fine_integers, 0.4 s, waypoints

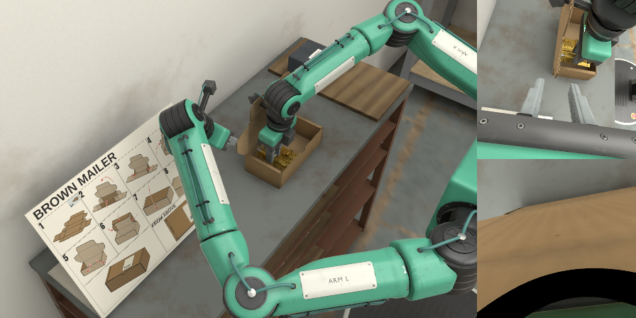R 585 114 880, 8 -1 -100, 2 -100 1, 21. L 641 249 1018, -1 -66 -75, -100 -1 1, 35. Base. Camera 84 925 1891, 41 -54 -74, -79 -61 0
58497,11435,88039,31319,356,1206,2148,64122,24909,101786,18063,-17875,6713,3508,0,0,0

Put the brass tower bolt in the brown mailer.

58631,11374,83764,31302,343,1376,4048,64114,24979,101781,18065,-17873,6705,3508,16,-13,2
